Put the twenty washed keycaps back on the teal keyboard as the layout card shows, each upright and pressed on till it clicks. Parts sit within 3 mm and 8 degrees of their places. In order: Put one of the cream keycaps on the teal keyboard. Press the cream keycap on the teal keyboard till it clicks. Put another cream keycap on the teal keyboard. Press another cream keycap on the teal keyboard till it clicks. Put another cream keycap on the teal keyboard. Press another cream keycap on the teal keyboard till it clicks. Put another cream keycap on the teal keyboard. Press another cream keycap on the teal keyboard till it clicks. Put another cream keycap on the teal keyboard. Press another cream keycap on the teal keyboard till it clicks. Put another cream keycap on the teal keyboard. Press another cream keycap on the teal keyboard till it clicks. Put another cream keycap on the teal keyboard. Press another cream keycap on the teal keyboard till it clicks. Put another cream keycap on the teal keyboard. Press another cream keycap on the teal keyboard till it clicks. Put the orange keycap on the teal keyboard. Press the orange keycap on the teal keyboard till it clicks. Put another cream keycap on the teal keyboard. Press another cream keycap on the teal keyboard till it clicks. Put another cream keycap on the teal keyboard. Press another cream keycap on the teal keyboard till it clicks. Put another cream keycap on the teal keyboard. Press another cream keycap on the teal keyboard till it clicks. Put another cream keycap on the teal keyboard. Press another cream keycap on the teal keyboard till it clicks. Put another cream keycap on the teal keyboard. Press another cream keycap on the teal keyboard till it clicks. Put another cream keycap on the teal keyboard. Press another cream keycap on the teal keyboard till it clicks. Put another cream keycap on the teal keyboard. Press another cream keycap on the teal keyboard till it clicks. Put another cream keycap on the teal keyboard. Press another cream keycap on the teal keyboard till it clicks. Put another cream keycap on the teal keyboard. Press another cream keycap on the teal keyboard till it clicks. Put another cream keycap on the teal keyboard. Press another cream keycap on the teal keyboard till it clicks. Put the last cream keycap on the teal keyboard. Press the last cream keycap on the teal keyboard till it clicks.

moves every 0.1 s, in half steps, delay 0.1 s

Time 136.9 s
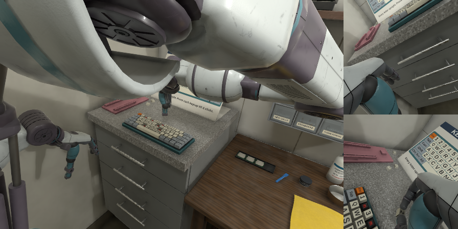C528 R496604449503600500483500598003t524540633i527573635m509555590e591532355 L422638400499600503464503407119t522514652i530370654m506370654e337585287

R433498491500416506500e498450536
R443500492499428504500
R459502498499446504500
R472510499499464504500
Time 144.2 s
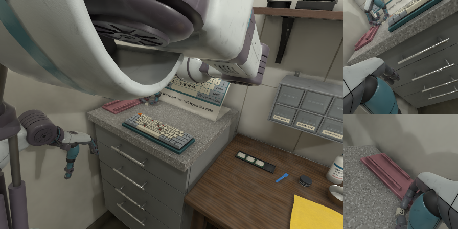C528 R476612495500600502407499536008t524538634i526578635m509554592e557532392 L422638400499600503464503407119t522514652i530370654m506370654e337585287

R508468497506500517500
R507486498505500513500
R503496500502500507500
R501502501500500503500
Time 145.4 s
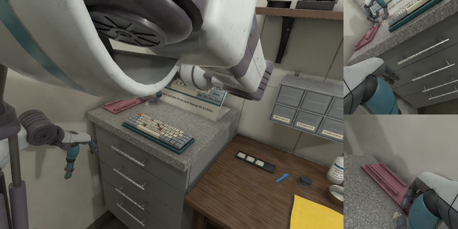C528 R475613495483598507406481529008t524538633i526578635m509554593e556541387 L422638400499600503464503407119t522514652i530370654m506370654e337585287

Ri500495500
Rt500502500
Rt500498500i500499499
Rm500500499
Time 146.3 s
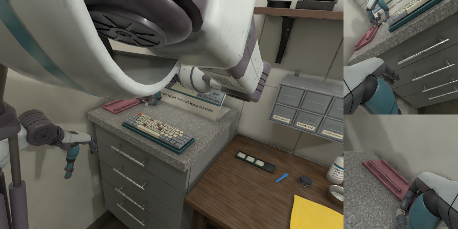C528 R475615495482598507406481529003t524540633i527573635m509554591e555542387 L422638400499600503464503407119t522514652i530370654m506370654e337585287

R500498500i500500499
R500480500m500500499
R501460496500496500500i500498499m500500498
R503444470500484500500
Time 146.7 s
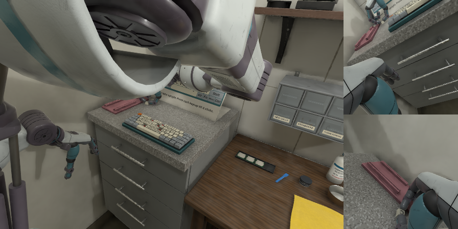C528 R475610494482598507406481528003t524541633i527574635m509554591e557540387 L422638400499600503464503407119t522514652i530370654m506370654e337585287

R503446438500468500500i500499500e533476487
R507466403499452501500e533486481
R508488381499438501500e529500477
R508500369497432500500e523506480
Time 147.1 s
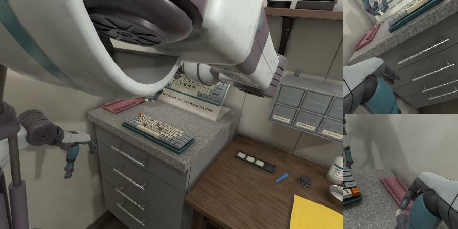C528 R476603475481598502402482495003t524541634i527573635m509554590e565537383 L422638400499600503464503407119t522514652i530370654m506370654e337585287

R505500369497430500500e518502486
R505498369497430500500e514496488
R505500369496432499500e511496491
R505502381496438499500e508496494
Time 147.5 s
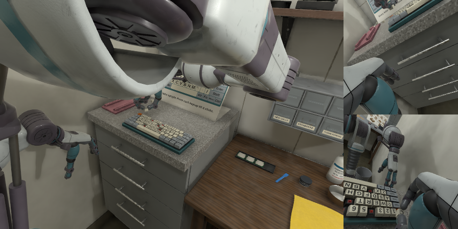C528 R477602446484598494417483448003t524541634i527573635m509554590e570537378 L422638400499600503464503407119t522514652i530370654m506370654e337585287

R503504398496446499500e504498498
R502506426496460499500e499500501
R500510452496474499500
R500510476496486499500
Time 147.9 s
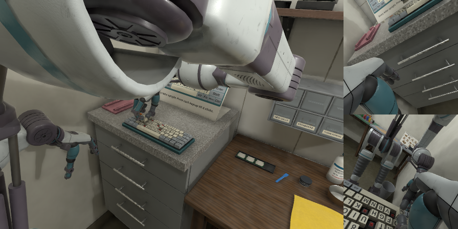C528 R478604429487598488436483425003t524541634i527573635m509554590e571537377 L422638400499600503464503407119t522514652i530370654m506370654e337585287

R500504492
hold
hold
R500510503499506499500
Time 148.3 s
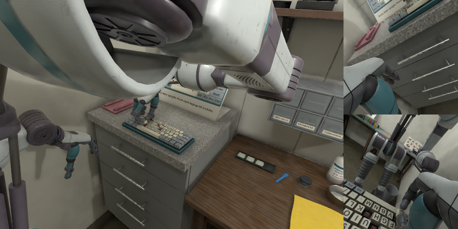C528 R478604428488598487438482424003t524541634i527573635m509554590e571537378 L422638400499600503464503407119t522514652i530370654m506370654e337585287

R500518503499510499500
R500516500499508501500t500499500i500501500
R500508500
Rt500498500i500502500
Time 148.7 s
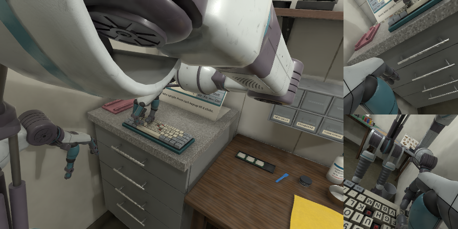C528 R478607428487598487434481428003t524540634i527574635m509554590e571539376 L422638400499600503464503407119t522514652i530370654m506370654e337585287

R500502500t500497500i499504500m500500501
Rt500497500i499505500m500500502
hold
hold
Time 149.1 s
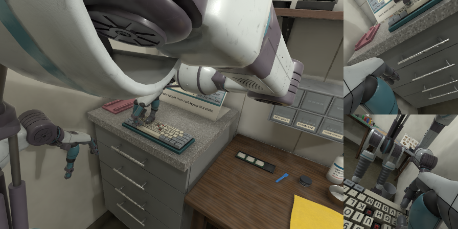C528 R478607428487598487434481428008t524538633i526579635m509554592e571539376 L422638400499600503464503407119t522514652i530370654m506370654e337585287

hold
R503496508515500487500t501498500
R508494515528500475500
R511494518532500470500e513452512
R511500515530500473500t500501500m500500501e511458512
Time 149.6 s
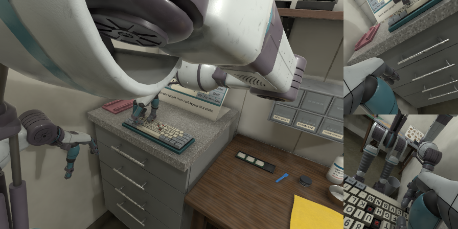C528 R480607431499600500433500426010t524536633i526579635m509554592e573533378 L422638400499600503464503407119t522514652i530370654m506370654e337585287

R508504510518500484500
R501512501505500494500
R500516500
R501518501
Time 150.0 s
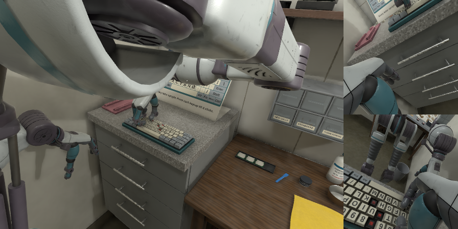C528 R481608433510599511433515427009t524537633i526579634m509554593e573530379 L422638400499600503464503407119t522514652i530370654m506370654e337585287

R503516503
hold
Ri499502503
Ri499503504
R504510504
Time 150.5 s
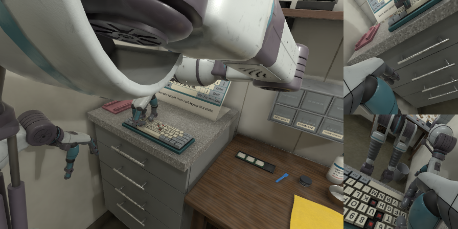C528 R481608432509599510433514427008t524538633i527578633m509554593e573531379 L422638400499600503464503407119t522514652i530370654m506370654e337585287

R504496504
R503478508503504500500i499503504
R497462530500524500500
R490454559497548503500i500500499e499484507
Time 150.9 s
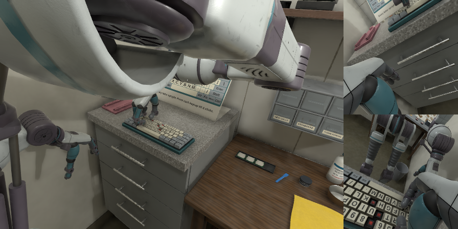C528 R481603436510599510428514433010t524538633i525581638m509554593e574529379 L422638400499600503464503407119t522514652i530370654m506370654e337585287

R483472587496572507500i501499498e495496506
R480494609495590509500e492512503
R479504619496600513500i500499499e492518500
R480502620499600513500e494514497
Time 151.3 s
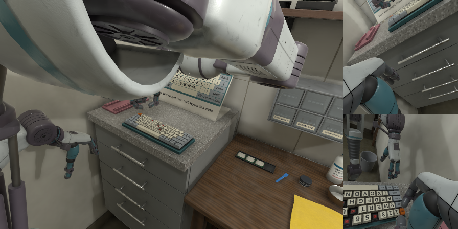C528 R477600457507600500401507489009t524537633i526580636m509554593e571530381 L422638400499600503464502407119t522514652i530370654m506370654e337585287

R484498610503594511500e496506499
R482502600506588511500e496504502
R482502594510582509500e487526499
R483502587510578507500e474562493
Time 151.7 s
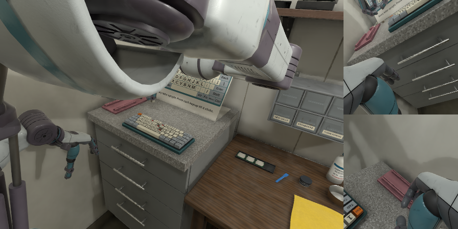C528 R473600480499600499415500553009t524537633i526580635m509554593e568532383 L422638400499600503464503407119t522514652i530370654m506370654e337585287

R484504586510576507500e463566496
R484504586512576505500e455550508
R484500586513576504500
R483508584511576502500
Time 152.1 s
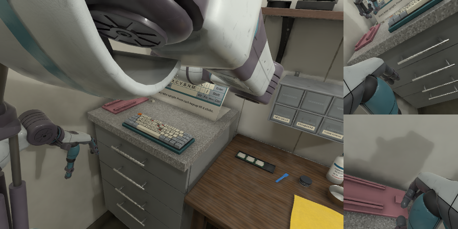C528 R470599499496600506457493590009t524537633i526580635m509554593e558543385 L422638400499600503464503407119t522514652i530370654m506370654e337585287

R480520585511576499500e410542534
R481526580511570497500e404526540
R485526562511554497500e419518532
R491518537508534497500
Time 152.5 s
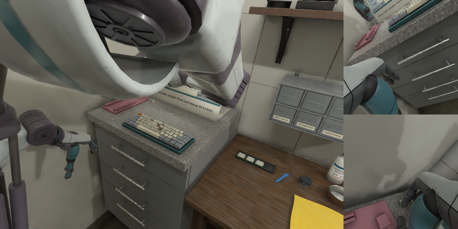C528 R466604516499599513505487599009t524537633i526580635m509554593e539549393 L422638400499600503464503407119t522514652i530370654m506370654e337585287

R498510514506516497500
hold
hold
R499504499
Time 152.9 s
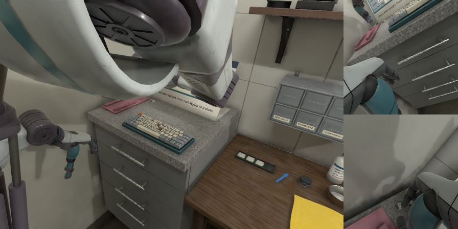C528 R466605518501599515512485598009t524537633i526580635m509554593e536550393 L422638400499600503464503407119t522514652i530370654m506370654e337585287

hold
hold
R499500501
hold
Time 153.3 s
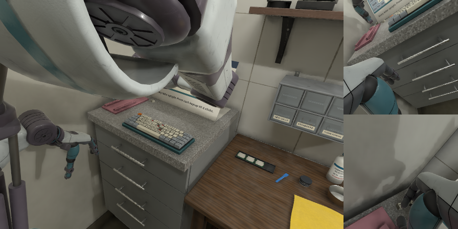C528 R466605518501599515512485598009t524537633i526580635m509554593e536550394 L422638400499600503464503407119t522514652i530370654m506370654e337585287

hold
hold
R517504520499500499500
R532508539
R535508545
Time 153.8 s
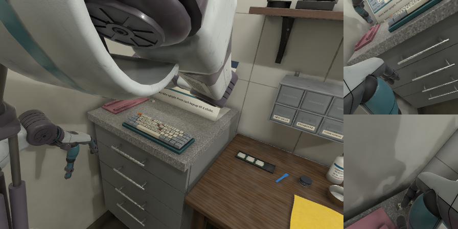C528 R469605522502599515512485598009t524537633i526580635m509554593e534549395 L422638400499600503464503407119t522514652i530370654m506370654e337585287

R533510538501500499500
R530504514501500499500
R529500489e528498490
R538498473e547502478
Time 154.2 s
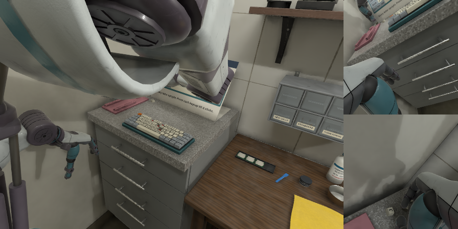C528 R475607527503599514512485598009t524537633i526580635m509554593e536548395 L422638400499600503464502407119t522514652i530370654m506370654e337585287

R548498465e555506472
R552502461e558508466
R551502462e555506466
R551500462e553504465
